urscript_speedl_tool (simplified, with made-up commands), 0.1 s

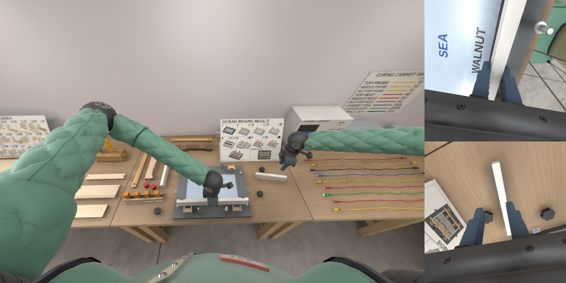R 404 690 467, 0 100 0, -13 0 -99, 33. L -1 746 286, 0 100 0, 2 0 -100, 16. Base. Head 0 46. Camera 832, 0 72 69, 100 0 0

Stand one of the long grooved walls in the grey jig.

right: speedl(in_tool([0.000, 0.000, 0.000, 0.00, 0.00, 0.00]), a=5)
right: rq_move(177)
left: speedl(in_tool([0.000, 0.001, 0.057, 0.00, 0.00, 0.00]), a=5)
left: rq_move(255)
set_base([0.000, 0.000, 0.00])
set_head([0.00, 0.00])
